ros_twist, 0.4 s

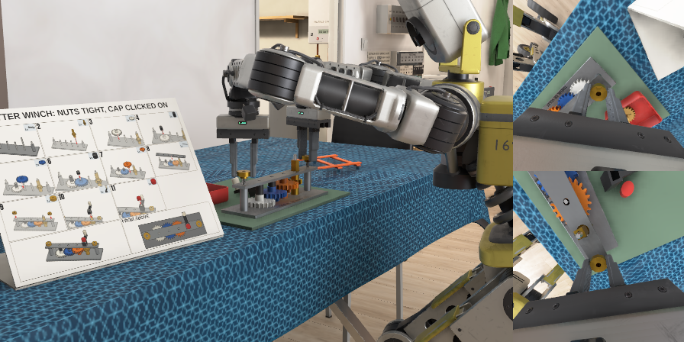R 400 -102 103, 0 0 -100, 89 -46 0, 27. L 458 148 103, 0 2 -100, 94 33 0, 29. Base. Camera -129 1415 367, 40 -90 -19, -92 -40 0

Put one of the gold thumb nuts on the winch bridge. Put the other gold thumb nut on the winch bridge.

right_twist: {linear: {x: -0.001, y: 0.000, z: -0.021}, angular: {x: 0.00, y: 0.00, z: 0.00}}
right_gripper: {position: 0.001}
left_twist: {linear: {x: 0.000, y: 0.000, z: -0.021}, angular: {x: 0.00, y: 0.00, z: 0.00}}
left_gripper: {position: 0.001}
cmd_vel: {linear: {x: 0.000, y: 0.000}, angular: {z: 0.000}}
